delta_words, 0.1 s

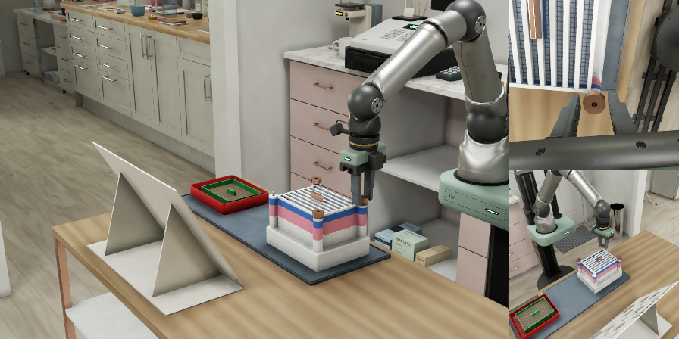R 233 618 1572, 0 100 1, 72 -1 70, 33. Base. Camera 771, -1 33 94, 100 2 0

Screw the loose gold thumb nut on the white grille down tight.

R ccw 28 B500500500
